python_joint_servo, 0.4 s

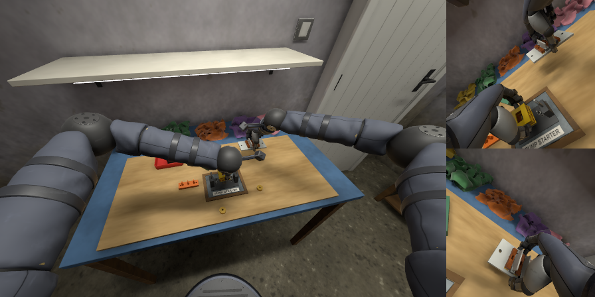R joints 92 38 -102 90 62 -54 54, 649 -155 110, 0 0 -100, 99 17 0, 53, tips 15 13 125, 23 81 125, 6 81 126, -10 43 56, -22 41 51. L joints 94 11 -107 106 53 -84 111, 503 -23 84, 0 0 -100, -98 -17 0, 35, tips 16 -21 124, 24 -71 125, 6 -71 125, -10 -43 56, -22 -42 51. Torso joints 654. Base. Head -2 43. Camera 133 -3 570, 73 -2 -69, -3 -100 0
right.servo_j([1.612, 0.667, -1.780, 1.572, 1.080, -0.940, 0.945])
right.gripper.move(0.053)
right.move_thumb(0.015, 0.013, 0.125)
right.move_index(0.023, 0.081, 0.125)
right.move_middle(0.006, 0.081, 0.126)
right.move_ring(-0.010, 0.043, 0.056)
right.move_little(-0.022, 0.041, 0.051)
left.servo_j([1.642, 0.198, -1.875, 1.843, 0.933, -1.469, 1.942])
left.gripper.move(0.035)
left.move_thumb(0.016, -0.021, 0.124)
left.move_index(0.024, -0.071, 0.125)
left.move_middle(0.006, -0.071, 0.125)
left.move_ring(-0.010, -0.043, 0.056)
left.move_little(-0.022, -0.042, 0.051)
torso.move(0.654)
base.move(0.000, 0.000, 0.000)
head.move(-0.033, 0.755)

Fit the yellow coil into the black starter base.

right.servo_j([1.613, 0.669, -1.779, 1.575, 1.080, -0.941, 0.946])
right.gripper.move(0.038)
right.move_thumb(0.016, 0.036, 0.121)
right.move_index(0.022, 0.069, 0.123)
right.move_middle(0.006, 0.071, 0.124)
right.move_little(-0.021, 0.041, 0.051)
left.servo_j([1.585, 0.185, -1.908, 1.819, 0.873, -1.453, 1.970])
left.gripper.move(0.020)
left.move_thumb(0.017, -0.042, 0.119)
left.move_index(0.023, -0.061, 0.123)
left.move_middle(0.006, -0.060, 0.122)
left.move_ring(-0.010, -0.042, 0.056)
left.move_little(-0.021, -0.042, 0.051)
